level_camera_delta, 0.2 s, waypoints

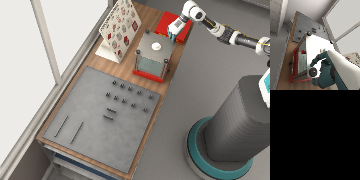R 356 1347 1194, 0 100 0, -76 0 -65, 14, tips 3 26 125, 27 66 126, 7 45 69, -10 41 62, -22 41 56. Base. Camera 1583, 7 86 51, 100 -8 0

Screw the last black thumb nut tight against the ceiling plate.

R500499500499500501489t498509499i503492499m500500500r500500500l500500500 B499500499
